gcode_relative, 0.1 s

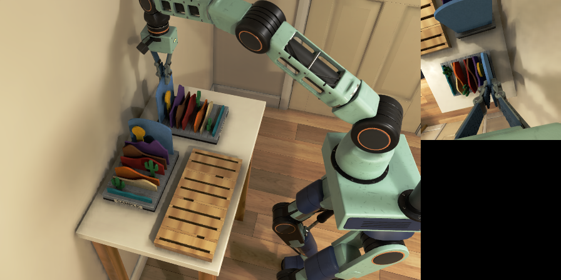R 588 -341 970, -2 1 -100, 97 -24 -2, 5. Base. Camera 414 662 1823, 1 -65 -76, -100 -3 0

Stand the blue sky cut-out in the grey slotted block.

G91 G1 X0.5 Y0.1 Z-3.0 A0.0 B0.0 C0.0 S0.0
